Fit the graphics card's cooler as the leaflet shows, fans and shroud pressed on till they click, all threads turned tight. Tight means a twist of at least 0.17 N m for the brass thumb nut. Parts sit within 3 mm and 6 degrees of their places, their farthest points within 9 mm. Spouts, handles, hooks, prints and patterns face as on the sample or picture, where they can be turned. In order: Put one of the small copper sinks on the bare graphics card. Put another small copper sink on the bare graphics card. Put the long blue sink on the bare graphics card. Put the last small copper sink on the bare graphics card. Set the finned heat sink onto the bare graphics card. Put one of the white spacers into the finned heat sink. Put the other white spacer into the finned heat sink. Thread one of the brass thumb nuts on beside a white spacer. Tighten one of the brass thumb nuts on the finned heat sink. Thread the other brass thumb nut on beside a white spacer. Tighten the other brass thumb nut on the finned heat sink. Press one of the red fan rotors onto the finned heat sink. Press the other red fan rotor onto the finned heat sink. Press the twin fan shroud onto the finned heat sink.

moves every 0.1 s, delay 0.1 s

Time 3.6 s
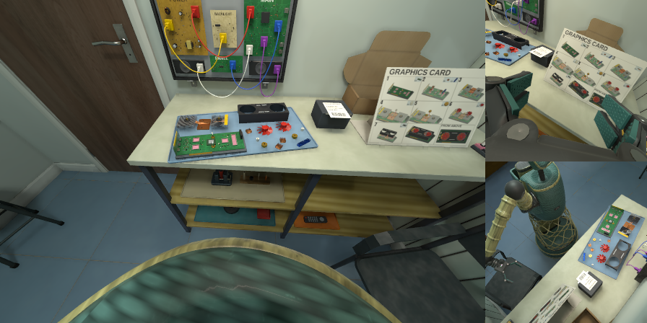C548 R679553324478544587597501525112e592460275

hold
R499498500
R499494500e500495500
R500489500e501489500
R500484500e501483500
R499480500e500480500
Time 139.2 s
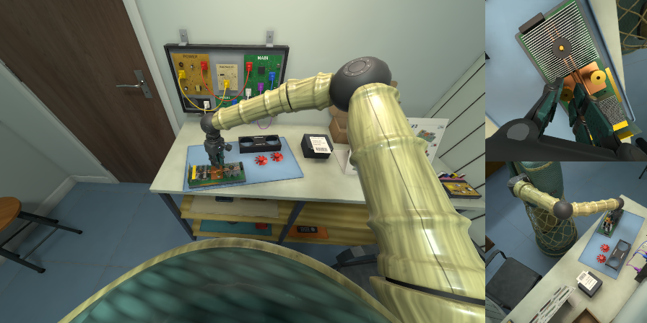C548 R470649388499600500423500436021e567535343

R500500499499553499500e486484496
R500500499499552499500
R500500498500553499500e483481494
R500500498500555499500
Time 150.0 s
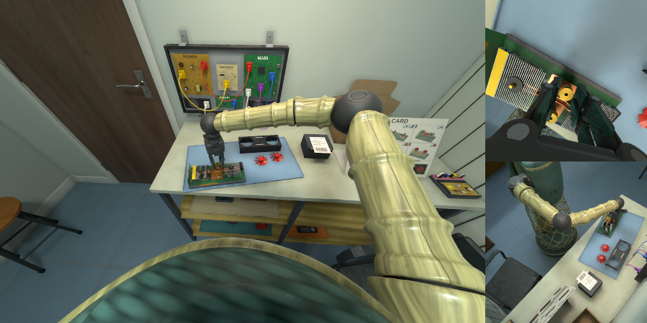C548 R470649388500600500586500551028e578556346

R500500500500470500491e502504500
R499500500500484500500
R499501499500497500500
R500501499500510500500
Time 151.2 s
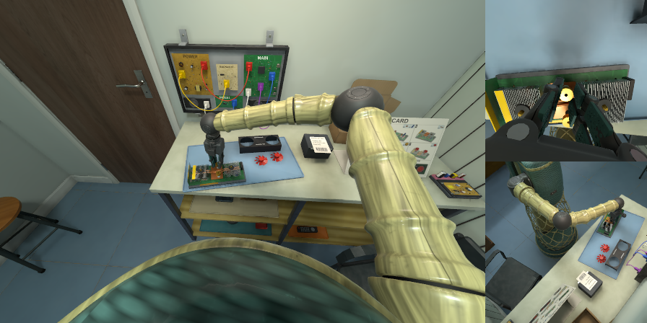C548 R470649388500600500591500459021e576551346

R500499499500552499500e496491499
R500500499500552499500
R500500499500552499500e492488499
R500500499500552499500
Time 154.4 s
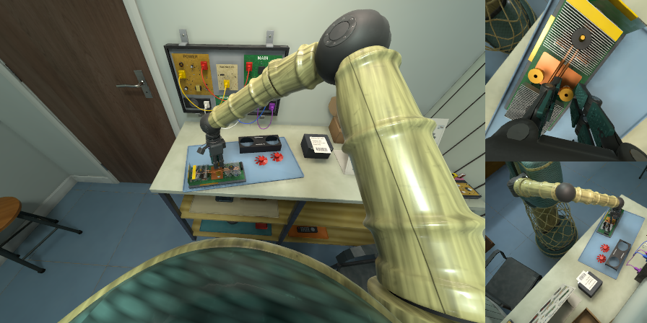C548 R470649388500600500442500581028e553520338

R500500500500445500500
R500500500500445501500e521522508
R499499499500445501500
R500500500500446500500e517521506
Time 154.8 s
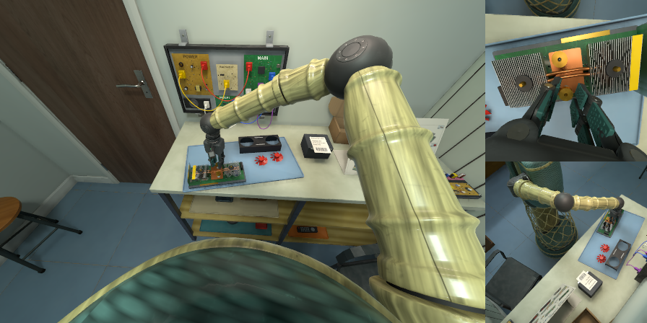C548 R470649388500600500401500511028e563529342

R500500500500447500500
R500501500500447500500e514520505
R500500500500447500500
R500500499500448500500e509517504
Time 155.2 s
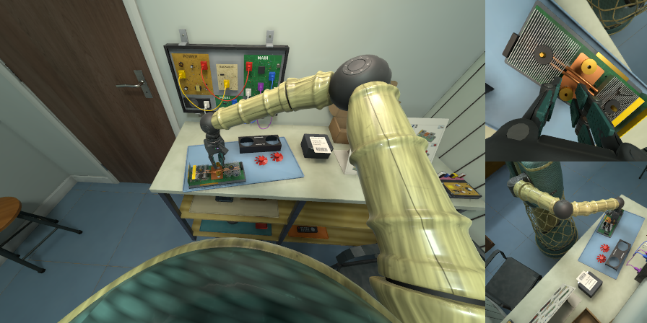C548 R470649388500600500423500436028e568537344

R499499500500448501500
R500500500500448501500e510516503
R500500500500448500500
R500501500500448500500e507514502
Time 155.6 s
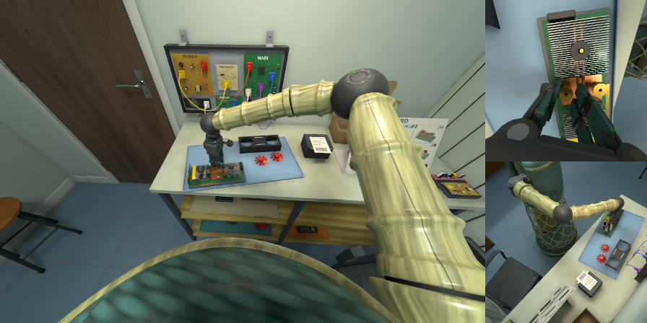C548 R470649388500600500491500400028e572544345

R499500499500447501500e508515502
R500500500500447500500e506515502
R500500500500448500500
R500500500500448501500e505510501
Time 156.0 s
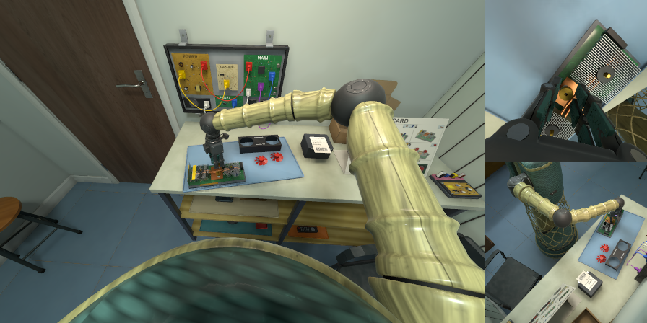C548 R470649388500600500565500424028e574549346

R499499500500449501500e506511501
R500500499500449500500e505511501
R501501500501450500500
R500500500500450501500e505507500
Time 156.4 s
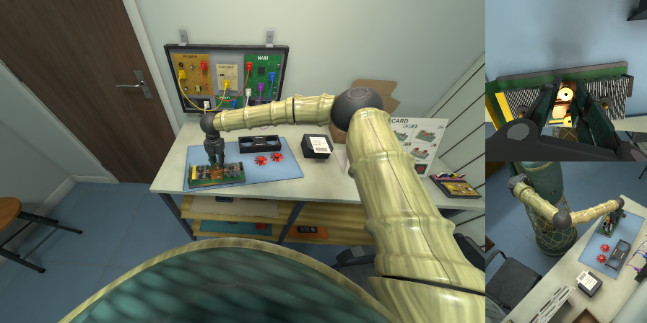C548 R470649388500600500600500490028e576554346

R499500500500450500500e503512501
R500500500500450500500
R500500500500456501500e504506500
R500499500500466501500
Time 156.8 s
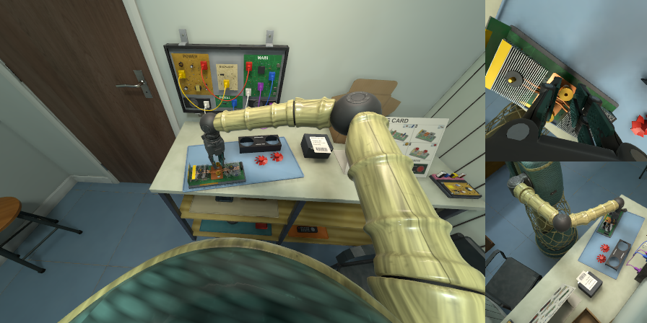C548 R470649388500600500581500559028e578557346

R500500499500479500491
Re501503500
R499501500500505500500
R500501500500517500500
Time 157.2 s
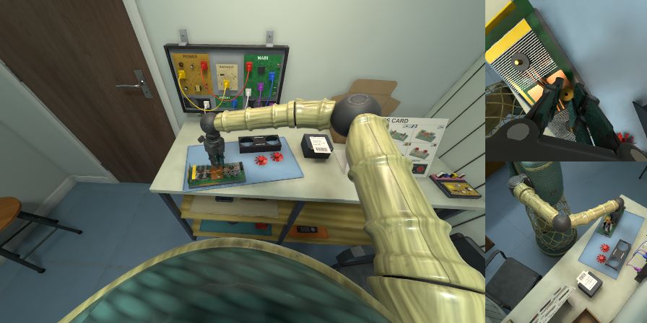C548 R470649388500600500571500571021e578558346

R500501500500529500500e498496500
R500501500500541499500e498497500
R500501500500548499500
R500501500500551500500e498491499
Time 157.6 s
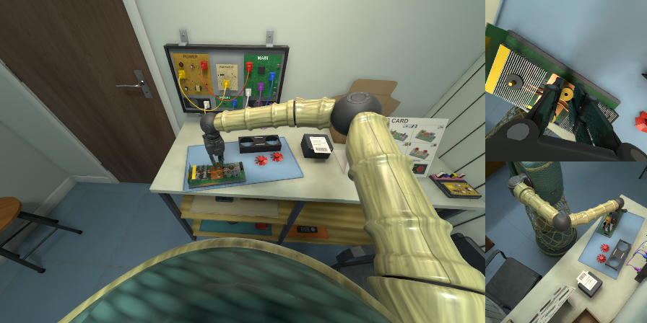C548 R470649388500600500597500522021e577555346

R500501500500551500500e496493500
R500501500500550499500e495494500
R500501500500551499500
R500501499500551500500e496490499
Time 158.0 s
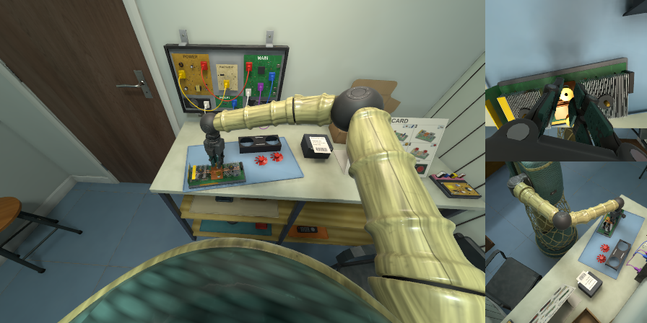C548 R470649388500600500585500448021e576551346

R500501499500551500500
R500501499500552499500e494490499
R500501499499552499500
R500501499499553500500e493489499
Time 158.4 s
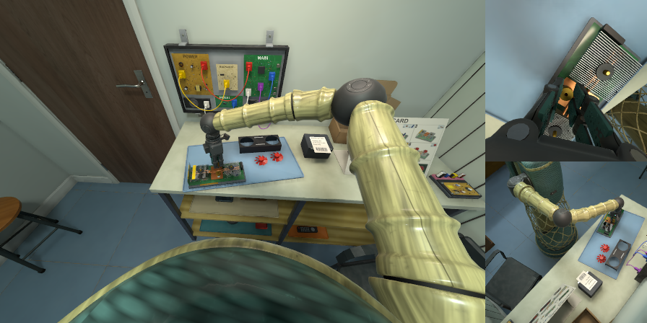C548 R470649388500600500524500403021e573546345

R500501499500552499500e493490499
R500501499500552499500
R500501499500552500500e491486498
R500500499500553500500
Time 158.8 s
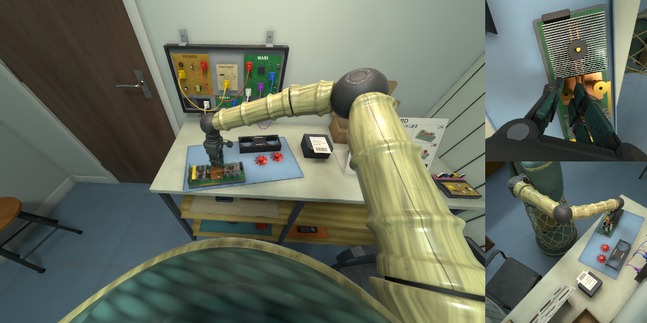C548 R470649388500600501448500415021e571541345

R500500499499553499500e490485497
R500500499499552499500
R500500499500552499500e489484496
R500500499500553499500
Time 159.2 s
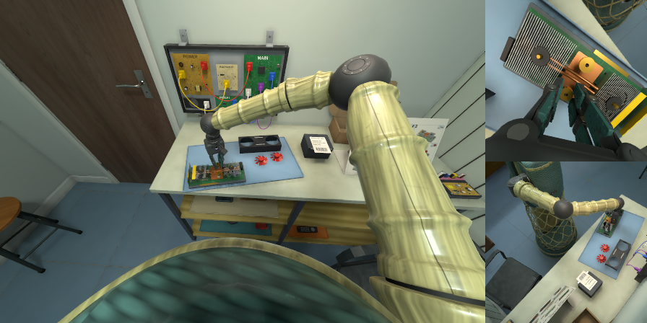C548 R470649388500600500402500478021e566534343

R500500499500554500500e485482495
R500500499500554499500
R500500499499555499500e481481494
R500500499500555499500e481481493
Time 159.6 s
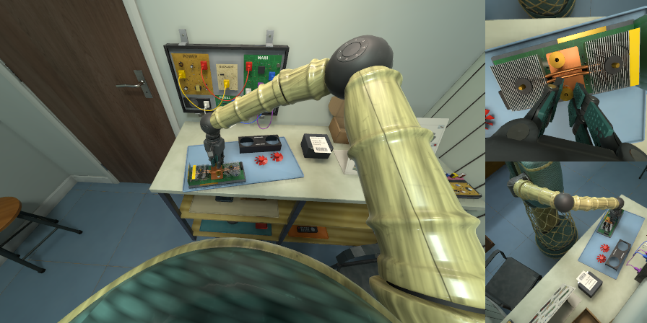C548 R470649388500600500418500557021e559525340

R500500499500555499500
R500500499500550499500e477480491
R500500499500539499500
R500500499500526499500
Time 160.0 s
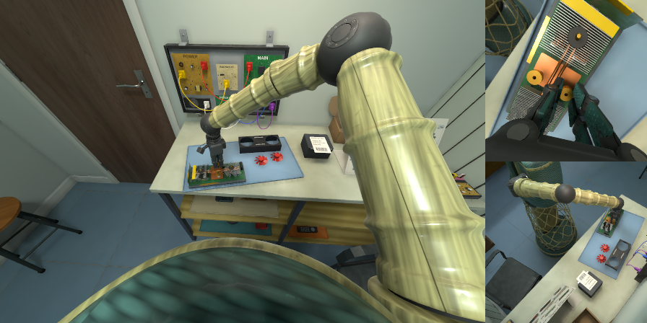C548 R470649388500600500476499597021e551517337

R500500499500512499500
hold
hold
R500500499499498500507
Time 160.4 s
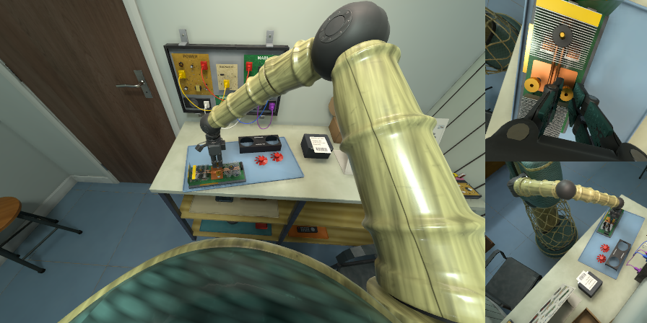C548 R470649388500600501487499599021e548516336

R500499499499496500500
R500499500500489500500e507506503
R500500501501479500500
R500500500500464500500e517514507
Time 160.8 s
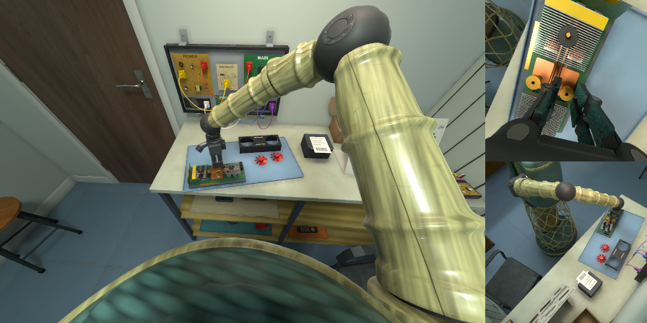C548 R470649388500600500470500595028e551518337

R500499500500451500500
R500500500500445501500e523521509
R500500500500445500500e522524509
R500500500500445500500
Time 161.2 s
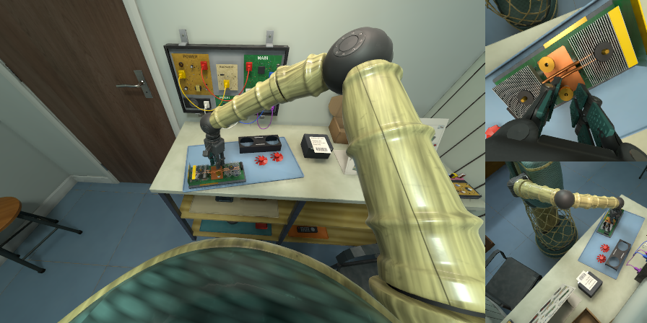C548 R470649388500600500412500547028e560527341

R500500500500448500500e516520506
R499500500500458500500
R500501500500472500491
R500501500500487500500
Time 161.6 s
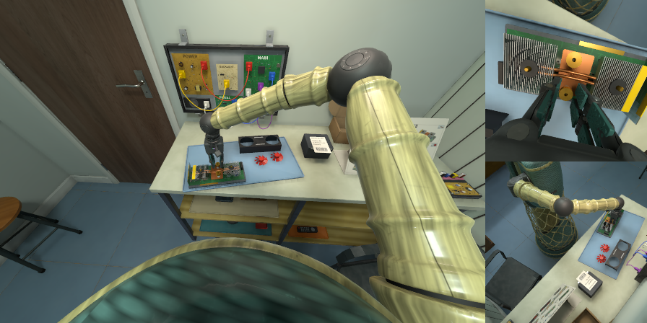C548 R470649388500600500401500486022e565533343

R499501499500499500500
R500501499500510500500e500499500
R500501499500520500500
R500501499500535500500e492489497
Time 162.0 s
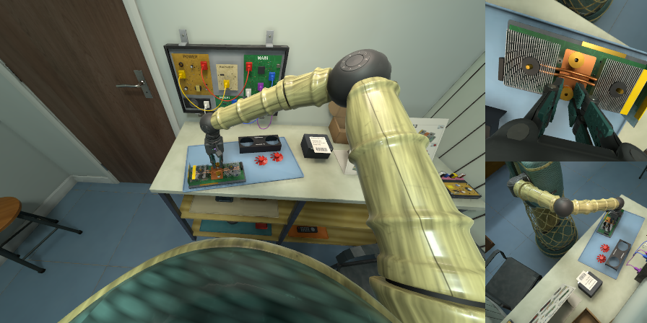C548 R470649388500600500400500498021e564532343

R500501499500547500494
R500501499500552500500e484482494
R500501499499553499500
R500501499499543499500e484484494
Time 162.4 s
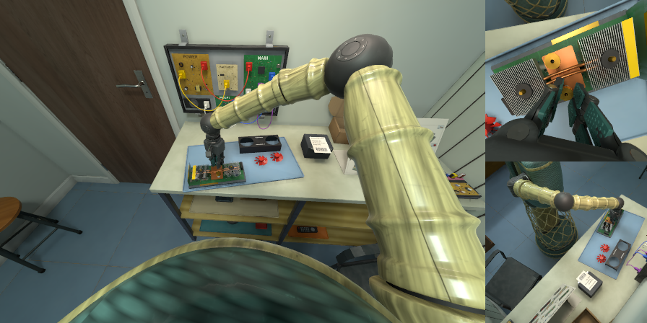C548 R470649388499600500425499566020e558524340

R500501499500529499500
R500501499500516499500
hold
hold
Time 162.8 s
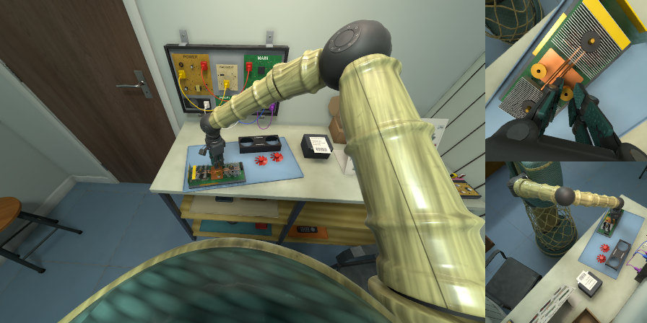C548 R470649388500600500445500583020e555521339

R500501499500502500510
R500501499500501500508
R500500500
hold
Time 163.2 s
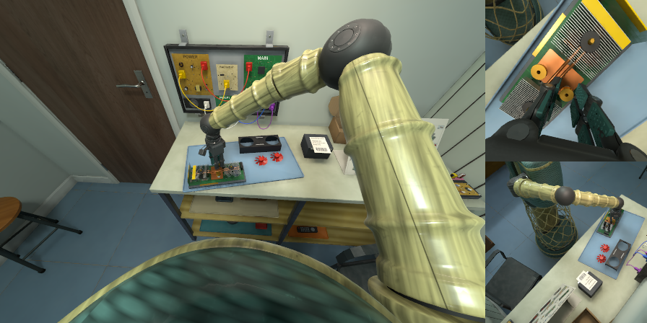C548 R470649388500600501446500584028e554521339

hold
hold
hold
R501490500e506498499
R504480501
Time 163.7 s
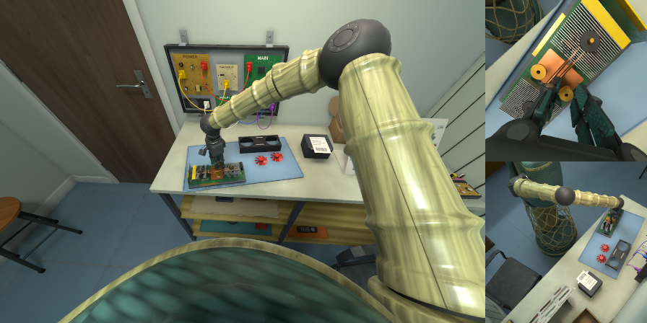C548 R470648388500600500446500584028e555521338

R517474505
R530475509500500500506
R541483513e535492494
R548491515499501500508e539497495
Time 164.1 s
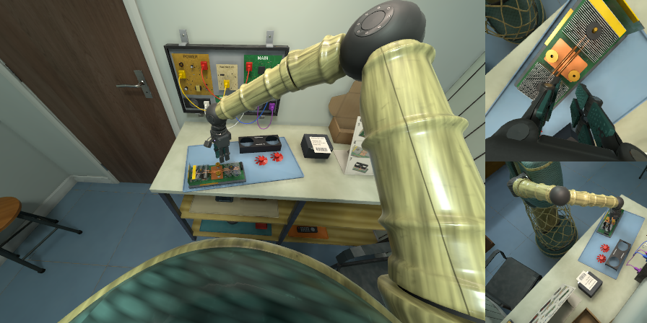C548 R482638392500600501446499584034e566515336

R550498515e539501496
R549500514500500500503e536502495
R549500514e535502494
R549499515500500500504e533502493
